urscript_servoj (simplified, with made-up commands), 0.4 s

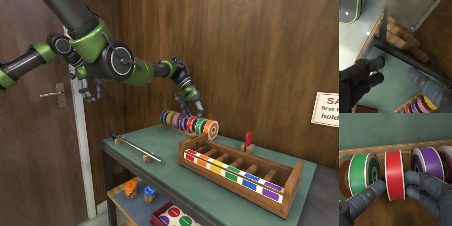R joints 5 34 60 -42 -91 -73, 700 -353 952, 24 -8 -97, 31 95 0, 26, tips 0 -22 146, 12 21 147, -12 21 147. L joints -26 -1 124 -17 -79 -140, 485 31 1043, 14 -24 -96, 97 21 9, 30, tips 0 24 146, 12 -23 147, -12 -23 147. Torso joints 727. Base. Camera -22 -604 1155, 86 45 -24, 46 -89 1
right: servoj([0.0794, 0.5990, 1.0469, -0.7347, -1.5834, -1.2725])
right: rq_move(202)
right: set_thumb([0.000, -0.022, 0.146])
right: set_index([0.012, 0.021, 0.147])
right: set_middle([-0.012, 0.021, 0.147])
left: servoj([-0.4620, -0.0124, 2.1724, -0.2922, -1.3838, -2.4499])
left: rq_move(195)
left: set_thumb([0.000, 0.024, 0.146])
left: set_index([0.012, -0.023, 0.147])
left: set_middle([-0.012, -0.023, 0.147])
set_torso([0.727])
set_base([0.000, 0.000, 0.0000])

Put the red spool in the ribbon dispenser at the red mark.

right: servoj([0.0789, 0.5998, 1.0429, -0.7360, -1.5819, -1.2700])
right: rq_move(245)
right: set_thumb([0.000, -0.017, 0.146])
right: set_index([0.012, 0.016, 0.147])
right: set_middle([-0.012, 0.016, 0.147])
left: servoj([-0.4617, -0.0115, 2.1714, -0.2920, -1.3837, -2.4501])
left: rq_move(194)
set_base([0.000, 0.000, 0.0003])
